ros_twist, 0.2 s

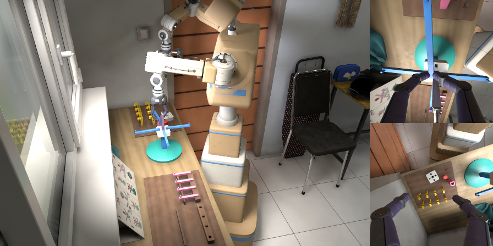R 406 -180 351, 0 0 -100, -12 99 0, 90, tips 0 -53 146, 0 53 147. L 366 142 216, -2 10 -99, -84 -55 -4, 5, tips 0 11 144, 0 -11 146. Base. Camera -96 1520 1177, 19 -80 -57, -98 -22 -1

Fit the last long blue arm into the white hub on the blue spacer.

right_twist: {linear: {x: 0.000, y: 0.002, z: 0.000}, angular: {x: 0.00, y: 0.00, z: 0.00}}
right_gripper: {position: 0.091}
right_thumb: {thumb_x: 0.000, thumb_y: 0.000, thumb_z: 0.000}
right_index: {index_x: 0.000, index_y: 0.000, index_z: 0.000}
left_twist: {linear: {x: -0.035, y: -0.013, z: -0.019}, angular: {x: 0.00, y: -0.03, z: -0.41}}
left_gripper: {position: 0.000}
left_thumb: {thumb_x: 0.000, thumb_y: 0.000, thumb_z: 0.000}
left_index: {index_x: 0.000, index_y: 0.000, index_z: 0.000}
cmd_vel: {linear: {x: 0.000, y: 0.000}, angular: {z: 0.00}}
